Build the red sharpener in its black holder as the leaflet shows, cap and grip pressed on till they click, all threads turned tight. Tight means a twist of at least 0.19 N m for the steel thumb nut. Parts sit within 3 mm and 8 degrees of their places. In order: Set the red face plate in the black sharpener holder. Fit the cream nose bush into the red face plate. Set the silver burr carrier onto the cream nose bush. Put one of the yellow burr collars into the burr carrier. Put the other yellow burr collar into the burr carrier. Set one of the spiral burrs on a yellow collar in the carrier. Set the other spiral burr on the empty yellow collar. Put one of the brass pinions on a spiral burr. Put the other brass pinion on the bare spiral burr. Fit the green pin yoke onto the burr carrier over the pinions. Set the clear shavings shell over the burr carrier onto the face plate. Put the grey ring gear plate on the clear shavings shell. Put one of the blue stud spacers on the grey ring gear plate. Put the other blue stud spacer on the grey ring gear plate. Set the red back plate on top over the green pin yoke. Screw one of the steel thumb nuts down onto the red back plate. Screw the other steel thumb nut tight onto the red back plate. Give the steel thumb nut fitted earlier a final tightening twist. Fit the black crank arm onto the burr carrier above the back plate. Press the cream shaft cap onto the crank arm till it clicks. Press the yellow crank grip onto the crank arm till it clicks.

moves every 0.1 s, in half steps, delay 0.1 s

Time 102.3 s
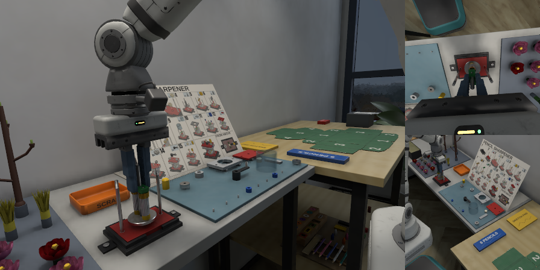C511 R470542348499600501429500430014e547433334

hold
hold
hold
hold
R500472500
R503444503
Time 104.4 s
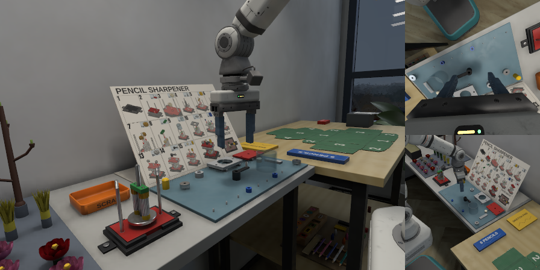C511 R521536395499600500409499459072e576425341

R577516576502516501500
R569518567502516499500
R556520557501514498500
R538524541501508498500
R524526524
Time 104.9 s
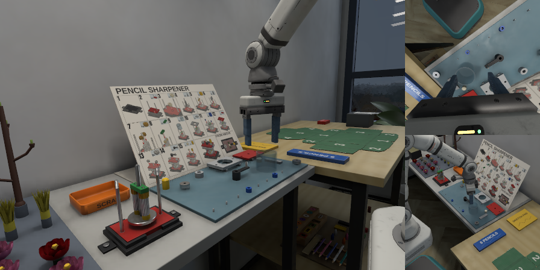C511 R540540413499600500404499473072e578426349

R510518509
hold
R500500500
hold
hold
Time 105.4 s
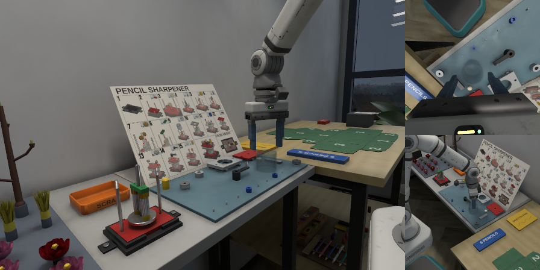C511 R543544416500600501403500474072e577427353

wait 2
R500512500
R502524501
R501534502
R500534500
R500528500
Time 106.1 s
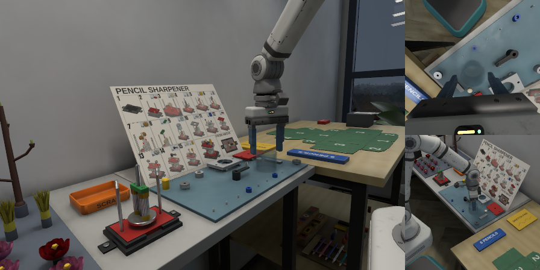C511 R543549416500600501403500474072e576428355

R500518500
R500508500
hold
hold
R500500500500500500497
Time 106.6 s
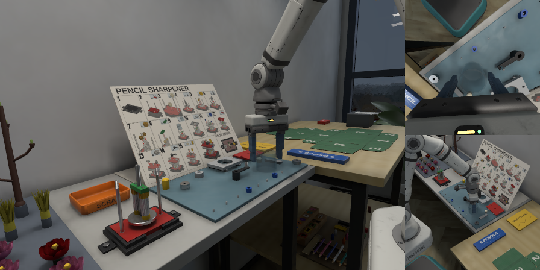C511 R543553416500600501403500474072e574429358

hold
R500500500500500500497
hold
R500498500500500500497
hold
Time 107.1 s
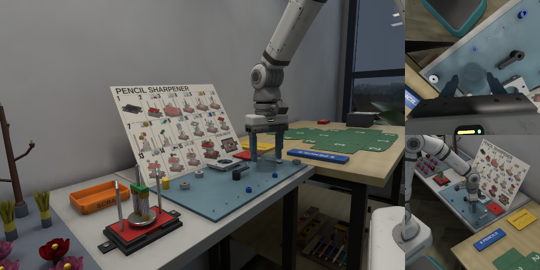C511 R543553416500600501403500474064e574429358

R500500500500500500497
hold
R500500500500500500497
hold
R500500500500500500497
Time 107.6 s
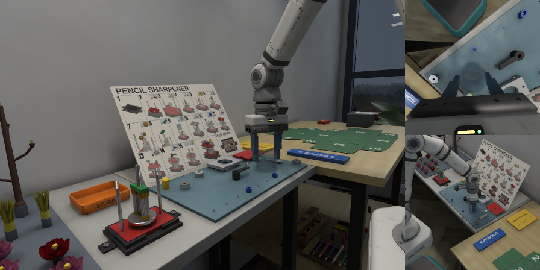C511 R543553416500600501403500474058e574429358

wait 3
R499478498
R494456492
R476442476
R455440457500502500500
R437450439500504500500
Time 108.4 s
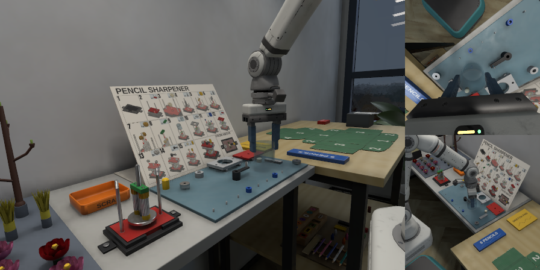C511 R539544413500600501403500475058e576427352

R428460428500506500500
R423470424500508500500
R420474426
R420474426499506502500
R421474424498506501500
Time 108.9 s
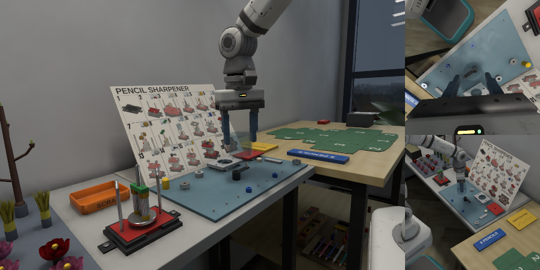C511 R519534394500600502402501480058e576425341

R421474422498506501500
R419476423500506500500
R419476423500506500500
R421476424498504501500
R421476424498504501500
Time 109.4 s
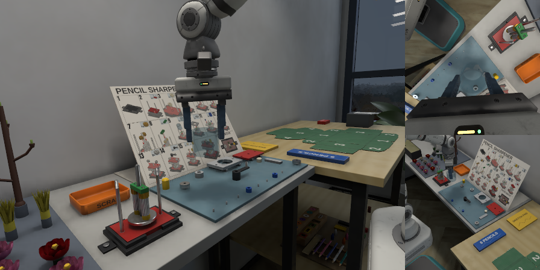C511 R498527373500600501401501485058e571425337

R421476424499506502500
R420476426499506502500
R427478430499506502500
R438484441
R451492454498504499500
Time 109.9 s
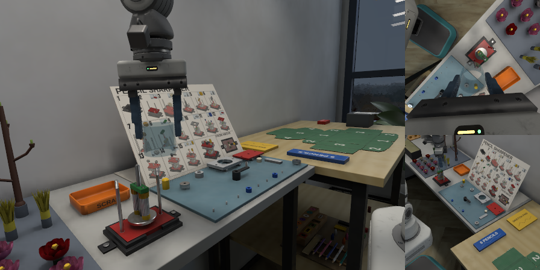C511 R477521354500600501400500490058e562427334

R464504466
R475514478
R489512488
hold
hold
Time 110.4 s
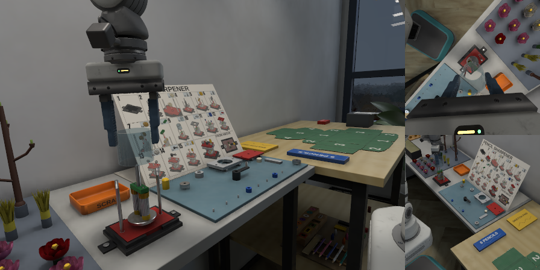C511 R470522348500600500400500492058e555430333

hold
hold
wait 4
R500512500
R498526501502500501500
R498538501
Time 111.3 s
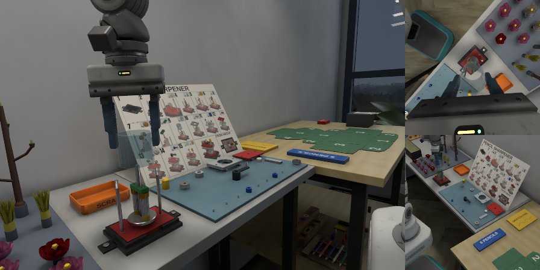C511 R470524348500600501400500492058e555430333

R500542500
R502546501
R500546500
R500546500
R500546500
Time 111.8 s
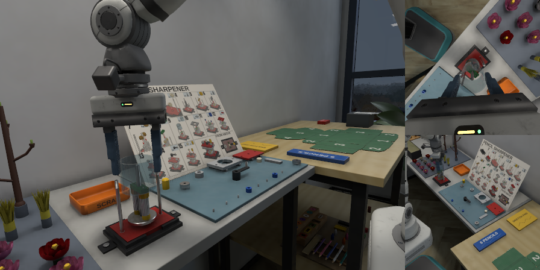C511 R470536348500600501400500492058e550432333

R502544501
R500542500
R500534500
R501524498
R501516498
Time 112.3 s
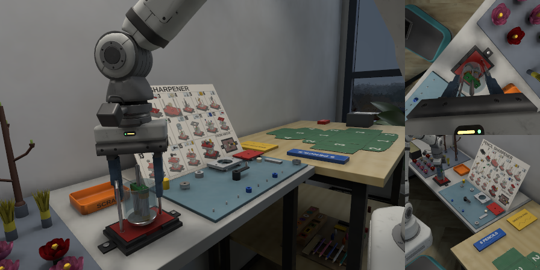C511 R470547348500600501400500492058e545434334

R500514500
R500514500
R500514500
hold
hold
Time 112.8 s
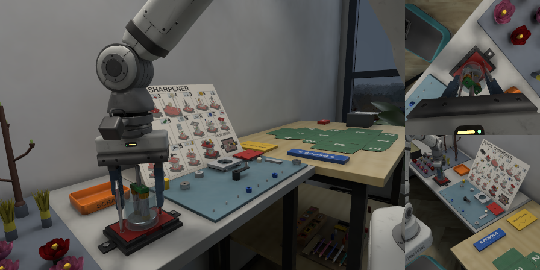C511 R470551348500600501400500492058e542436335

hold
R502500501500500500509
hold
R500500500
hold
hold
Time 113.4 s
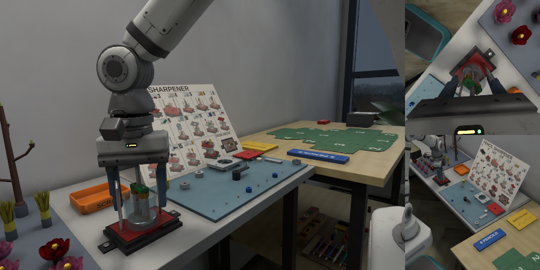C511 R470551348500600501400500492067e542436335

hold
R500474500
R500446500
R502418501
R503406505
R515420527500494500500
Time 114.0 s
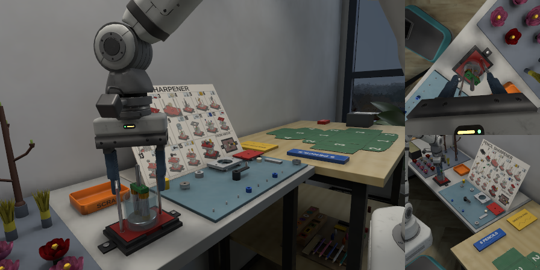C511 R470541348500600501400500492067e547433334

R529448555501486498500
R541486579499480498500
R548516590498478499540
R551530593500476500500
R551532593502476501500
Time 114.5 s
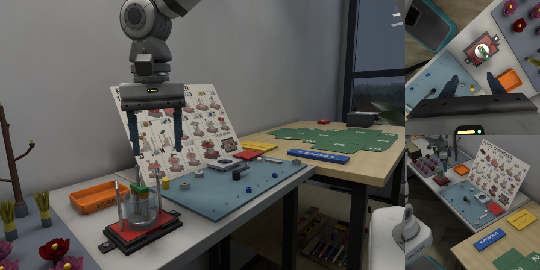C511 R479531363500600500402500478067e557429338

R549532592502476501500
R549532592500476500500
R551532593500476500500
R551532593501476498500
R549532592502478499500
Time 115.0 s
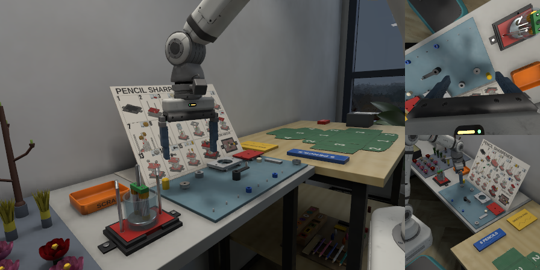C511 R492539388499600500410499457107e559430347

R549532592502478501500
R551532593500476500500
R549530592500476500500
R545528587502478499500
R539526577502482499500
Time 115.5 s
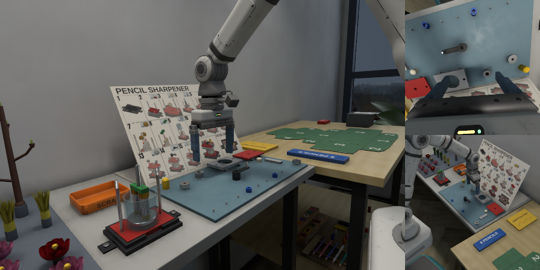C511 R506548413499600500421499438107e559434360

R531520556500486500500
R520512537500490500500
R511504518
hold
R500500500
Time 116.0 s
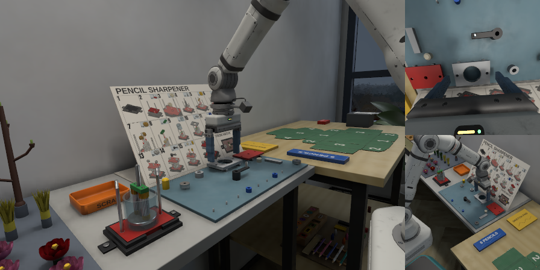C511 R514552426499600500429500430107e559438368

hold
hold
hold
hold
R500512500
R500524500
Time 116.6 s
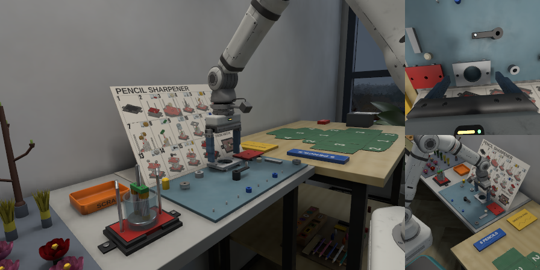C511 R514553426499600501429500430107e559438368

R500526500
R500520500
hold
R500504500
hold
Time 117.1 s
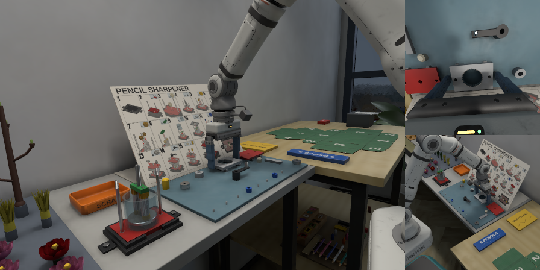C511 R514558426499600501429500430107e557439370

R500500500500500500460
R500500500500500500460
R500498500500500500460
R501498498500500500460
R500500500500500500490
R500500500500500500490
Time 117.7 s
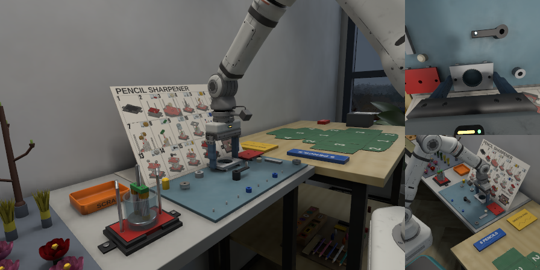C511 R514558426499600501429500430093e557439370

R500500500500500500490
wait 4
R499480498
R497460491
R485448468
R469448443
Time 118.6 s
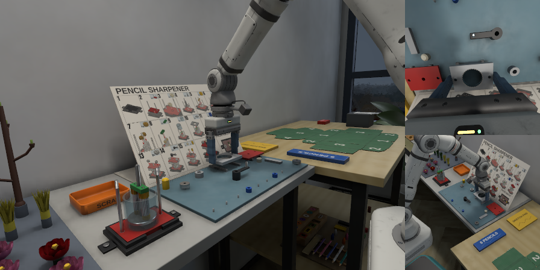C511 R513553425499600501429500430093e558438368

R457456422
R453462413
R452466410
R452468410
R450468410
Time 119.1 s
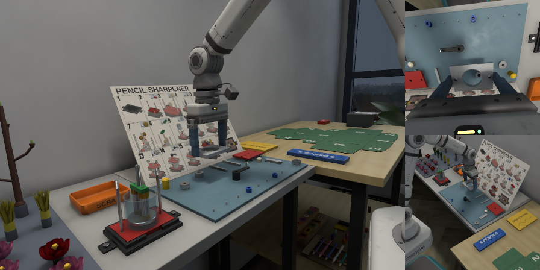C511 R501542403500600501429500430093e560432354

R452468410
R452466410
R450466410
R450468410
R452468410
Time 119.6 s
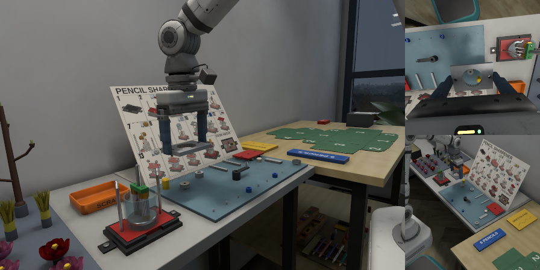C511 R487533379500600501429500430093e560429343

R452468410
R452468412
R457476422
R464484435
R471496445
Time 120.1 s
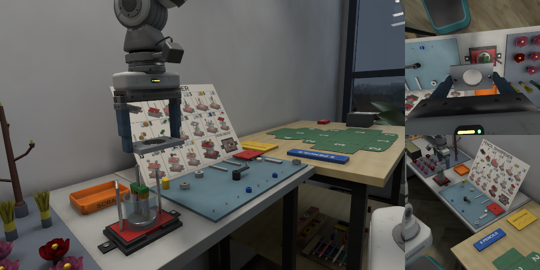C511 R475526356500600501429500430093e557429336

R476506455
R484518470
R492526485
R497520495
hold
